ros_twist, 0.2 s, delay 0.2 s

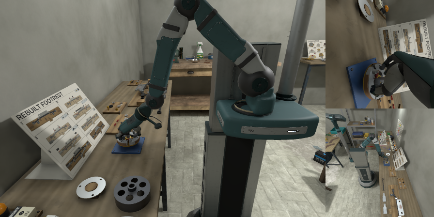R -2 -495 54, -40 -17 -90, 42 -91 -2, 19, tips 17 23 107, 17 70 107, 6 44 73. Base. Camera 722 -265 508, -92 -9 -39, -8 100 -4

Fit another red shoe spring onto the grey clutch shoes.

twist: {linear: {x: 0.023, y: -0.057, z: 0.110}, angular: {x: -0.15, y: -0.53, z: -0.56}}
gripper: {position: 0.019}
thumb: {thumb_x: 0.000, thumb_y: 0.000, thumb_z: 0.000}
index: {index_x: 0.000, index_y: 0.000, index_z: 0.000}
middle: {middle_x: 0.000, middle_y: 0.000, middle_z: 0.000}
cmd_vel: {linear: {x: 0.000, y: 0.000}, angular: {z: 0.00}}
